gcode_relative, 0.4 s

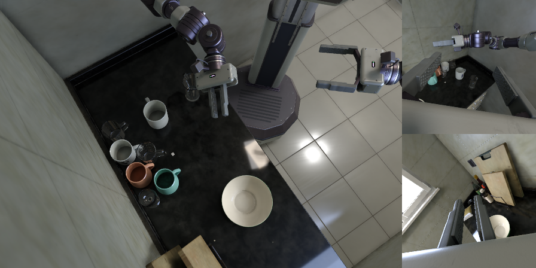R 607 -207 491, 94 30 -14, 21 -86 -46, 20. L 438 27 572, 2 -99 -16, -99 0 -12, 104. Camera 912 -193 1304, -29 -6 -95, -22 98 0

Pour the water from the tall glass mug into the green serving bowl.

T1 G91 G1 X2.3 Y-5.7 Z-40.8 A14.4 B2.8 C-6.9 S20.2
